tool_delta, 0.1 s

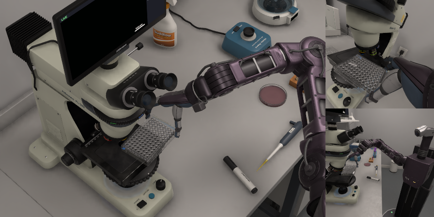R -18 1081 851, -26 91 -32, -86 -7 50, 81, tips 15 -1 105, 21 113 89, 2 91 105, -12 101 98, -30 101 74. Camera 1298, -1 77 64, 100 2 0

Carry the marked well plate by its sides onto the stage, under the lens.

R509519506497500506495t499507501i500500500m500492501r499501500l500500500
